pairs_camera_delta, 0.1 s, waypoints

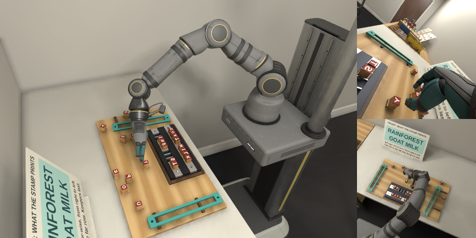R -119 121 905, -3 87 48, 2 49 -87, 16, tips 13 20 104, 13 59 105, 5 37 62. Base. Camera 754, 5 -77 -63

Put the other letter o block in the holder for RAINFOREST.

position x=-28 y=+32 z=-41 rotation rx=+0.6 ry=+29.1 rz=+23.6 grip=-1 thumb thumb_x=+0 thumb_y=+0 thumb_z=+0 index index_x=+0 index_y=-1 index_z=+0 middle middle_x=+0 middle_y=+0 middle_z=+0 | base forward=+1 left=+0 turn_left=+0.0
